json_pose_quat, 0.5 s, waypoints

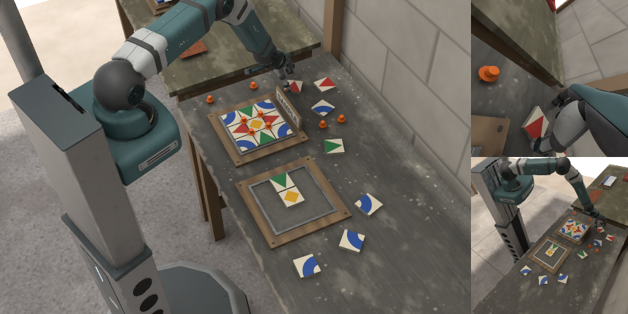R 717 119 39, 21 -29 -93, 81 59 0, 44, tips 15 6 124, 15 87 126, 6 44 74. Base. Camera -341 -928 1340, 40 53 -75, 74 -67 -7
{"arm": {"position": [0.717, 0.119, 0.039], "rotation": [0.163, 0.446, 0.876, -0.082], "gripper": 0.044, "thumb": [0.015, 0.006, 0.124], "index": [0.015, 0.087, 0.126], "middle": [0.006, 0.044, 0.074]}, "base": [0.000, 0.000, 0.000]}

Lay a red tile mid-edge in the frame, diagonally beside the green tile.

{"arm": {"position": [0.723, 0.112, 0.014], "rotation": [0.162, 0.443, 0.878, -0.083], "gripper": 0.033, "thumb": [0.015, 0.014, 0.124], "index": [0.015, 0.079, 0.125]}}
